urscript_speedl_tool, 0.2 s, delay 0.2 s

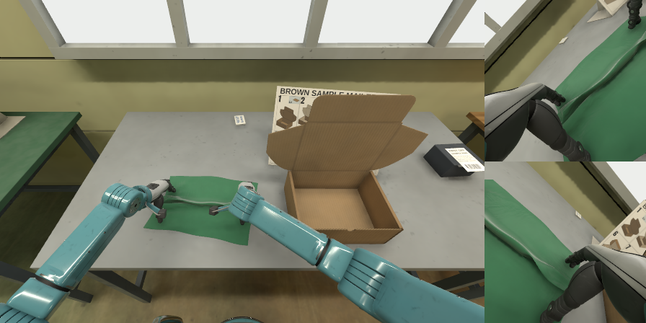R 7 632 366, 0 100 1, 12 -1 99, 96, tips 15 -11 123, 22 106 124, 4 106 125. L -260 632 374, 0 100 1, -12 1 -99, 96, tips 16 12 123, 21 -104 125, 4 -106 125. Base. Head 0 48. Camera 1466, 0 74 67, 100 0 0

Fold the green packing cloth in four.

speedl(in_tool([-0.001, 0.000, -0.002, 0.00, 0.00, 0.00]), a=5) # right
rq_move(0) # right
set_thumb([0.000, 0.000, 0.000]) # right
set_index([0.000, 0.000, 0.000]) # right
set_middle([0.000, 0.000, 0.000]) # right
speedl(in_tool([-0.003, -0.001, 0.003, 0.01, 0.01, -0.08]), a=5) # left
rq_move(0) # left
set_thumb([-0.005, 0.001, -0.003]) # left
set_index([0.000, 0.000, 0.000]) # left
set_middle([0.000, 0.000, 0.000]) # left
set_base([0.000, 0.000, 0.00])
set_head([0.00, 0.00])
